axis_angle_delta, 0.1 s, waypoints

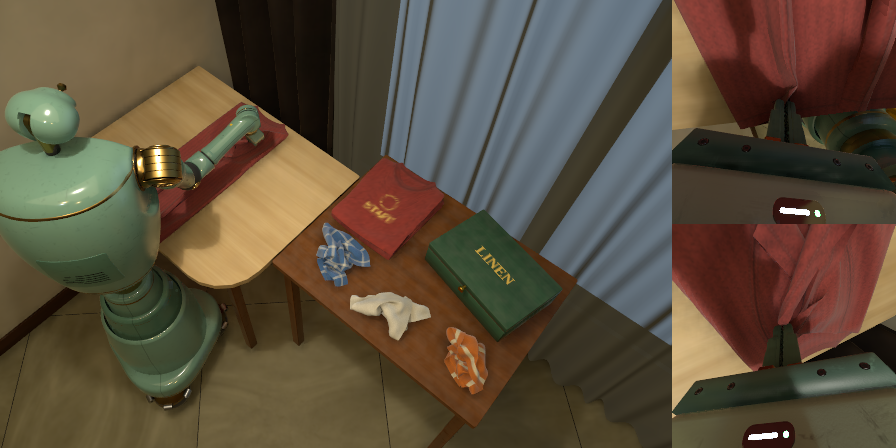R 495 -456 50, 39 5 -92, 71 62 34, 2. L 246 -11 31, 0 0 -100, -94 -34 0, 3. Base. Camera -912 -567 1615, 53 -9 -84, -14 -99 2

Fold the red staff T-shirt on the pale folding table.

right position: -0.9 -1.0 -1.5; rotation: 0.93 -0.33 0.16 5.7; gripper: 0.1
left position: -0.1 -0.1 -0.3; rotation: 0.00 0.01 -1.00 3.5; gripper: 0.0
base: 0.0 0.0 0.0
